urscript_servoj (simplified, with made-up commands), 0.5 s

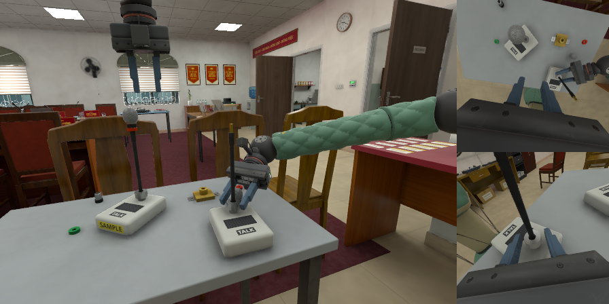R joints 89 28 -102 95 -24 63 -92, 672 105 67, -61 67 -42, 73 68 0, 46. L joints 128 49 -112 102 115 -93 49, 740 278 343, 0 0 -100, 0 -100 0, 34. Torso joints 499. Camera 205 248 316, 93 -27 -25, -28 -96 -3
right: servoj([1.5506, 0.4946, -1.7787, 1.6512, -0.4262, 1.1017, -1.6070])
right: rq_move(148)
left: servoj([2.2412, 0.8605, -1.9486, 1.7871, 2.0030, -1.6225, 0.8588])
left: rq_move(177)
set_torso([0.499])

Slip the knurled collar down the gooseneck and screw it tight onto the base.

right: servoj([1.5533, 0.5069, -1.7771, 1.6687, -0.4245, 1.0962, -1.6034])
right: rq_move(202)
left: servoj([2.2464, 0.8576, -1.9459, 1.7869, 2.0066, -1.6270, 0.8622])
set_torso([0.497])
